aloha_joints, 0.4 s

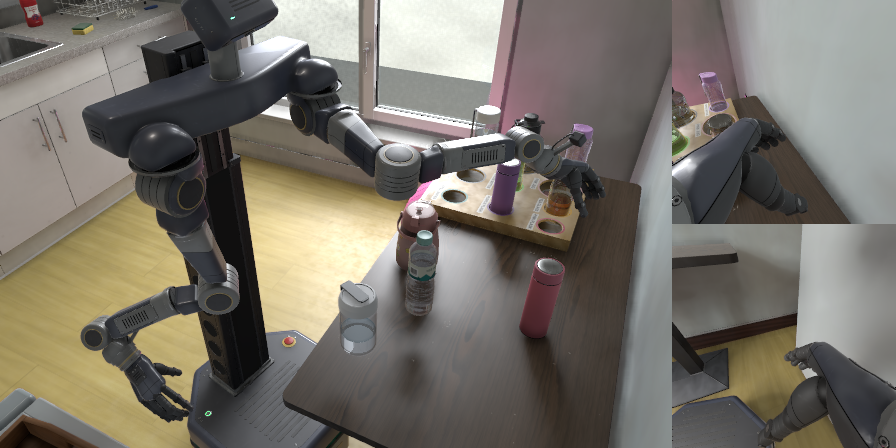R joints 85 -7 46 72 33 -110 -93, 62 -301 608, 27 54 -80, 89 -45 0, 96, tips 15 -12 123, 21 106 124, 4 106 125, -13 107 122, -28 104 102. L joints -12 84 87 67 -75 -39 43, 675 494 976, 64 -3 -77, -4 -100 0, 84, tips 15 3 124, 21 -96 126, 4 -96 126, -13 -97 122, -27 -95 107. Torso joints 534. Base. Camera 886 -678 1692, -52 62 -59, 78 63 -3
[-0.204, 1.474, 1.525, 1.162, -1.305, -0.677, 0.745, 0.88, 0.015, 0.003, 0.124, 0.021, -0.096, 0.126, 0.004, -0.096, 0.126, -0.013, -0.097, 0.122, -0.027, -0.095, 0.107, 1.479, -0.114, 0.807, 1.264, 0.584, -1.924, -1.632, 1.00, 0.015, -0.012, 0.123, 0.021, 0.106, 0.124, 0.004, 0.106, 0.125, -0.013, 0.107, 0.122, -0.028, 0.104, 0.102, 0.534, 0.000, 0.000, 0.000]

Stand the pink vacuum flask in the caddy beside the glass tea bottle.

[-0.208, 1.478, 1.528, 1.177, -1.292, -0.678, 0.726, 0.88, 0.015, 0.003, 0.125, 0.021, -0.096, 0.126, 0.004, -0.096, 0.126, -0.012, -0.097, 0.122, -0.028, -0.098, 0.106, 1.481, -0.109, 0.816, 1.261, 0.577, -1.932, -1.641, 1.00, 0.015, -0.012, 0.123, 0.021, 0.106, 0.124, 0.004, 0.106, 0.125, -0.013, 0.107, 0.122, -0.028, 0.104, 0.102, 0.534, -0.026, 0.019, -0.059]
